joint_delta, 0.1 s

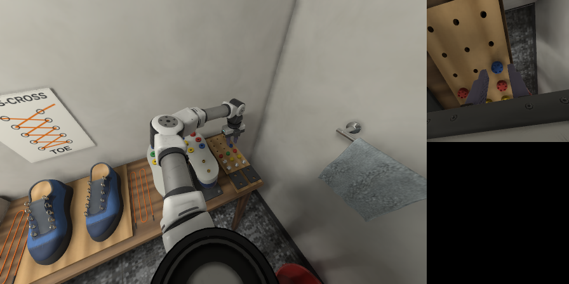R joints -29 94 105 76 83 76 107, 840 -87 34, 0 0 -100, 44 -90 0, 33. Torso joints 659. Base. Camera 251 2 640, 70 1 -72, 2 -100 0

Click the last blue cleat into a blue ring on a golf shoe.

R500489508499508490499500 B500500500
